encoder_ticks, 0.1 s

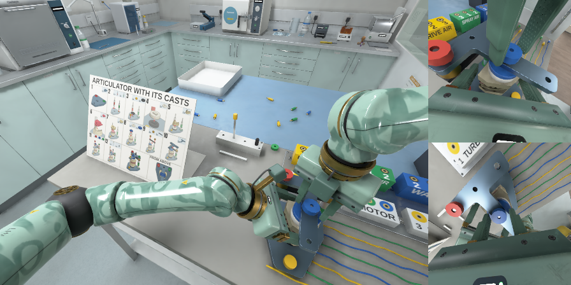R joints 133 48 -127 135 127 -82 149, 330 -202 168, -1 0 -100, -76 -65 1, 41. L joints 61 11 -82 108 69 -47 14, 334 -191 107, 0 -86 -51, -100 0 1, 89. Torso joints 371. Base. Head 0 42. Camera 139 0 514, 74 0 -67, 0 -100 0
3565,2597,608,3588,3498,1120,3741,41,2742,2178,1118,3273,2832,1511,2206,89,371,0,0,2048,2048,2525

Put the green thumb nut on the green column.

3612,2625,610,3586,3557,1081,3719,41,2760,2228,1128,3328,2858,1502,2215,89,371,0,0,2048,2049,2527
